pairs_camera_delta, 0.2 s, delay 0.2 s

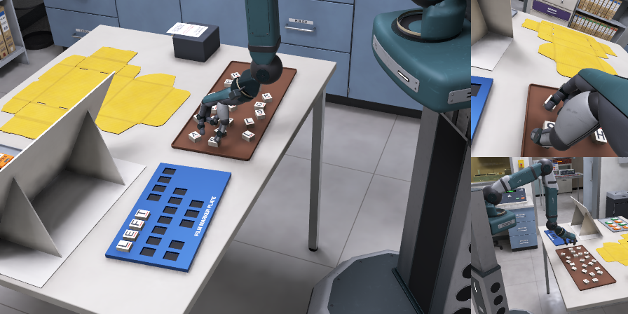R -65 -59 1550, -21 91 35, -74 -38 56, 21, tips 15 21 124, 15 72 125, 6 43 74. Base. Camera 937, -5 -79 -61

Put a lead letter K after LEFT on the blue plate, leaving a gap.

position x=+66 y=-58 z=+72 rotation rx=+1.3 ry=+10.5 rz=+7.1 grip=+1 thumb thumb_x=+0 thumb_y=-1 thumb_z=+0 index index_x=+0 index_y=+0 index_z=+0 middle middle_x=+0 middle_y=+1 middle_z=+0 | base forward=+0 left=+0 turn_left=+0.0
